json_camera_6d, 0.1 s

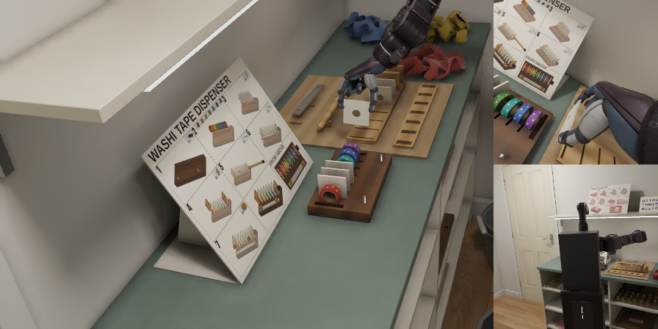R 249 -134 1403, -4 94 32, -92 -16 36, 38, tips 13 4 104, 13 71 106, 6 38 53, -8 35 47, -18 35 43. Base. Camera 785, -14 -84 -53
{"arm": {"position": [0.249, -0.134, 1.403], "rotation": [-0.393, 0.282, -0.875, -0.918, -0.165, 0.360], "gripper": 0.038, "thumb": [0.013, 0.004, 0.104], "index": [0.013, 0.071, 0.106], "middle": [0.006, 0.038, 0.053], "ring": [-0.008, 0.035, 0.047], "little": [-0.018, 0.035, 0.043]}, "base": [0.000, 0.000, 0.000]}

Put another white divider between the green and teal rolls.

{"arm": {"position": [0.226, -0.120, 1.356], "rotation": [-0.379, 0.275, -0.883, -0.923, -0.181, 0.340], "gripper": 0.023, "thumb": [0.013, 0.019, 0.105], "index": [0.014, 0.055, 0.104], "middle": [0.006, 0.038, 0.053], "ring": [-0.008, 0.034, 0.048], "little": [-0.018, 0.035, 0.043]}, "base": [0.000, 0.000, 0.000]}
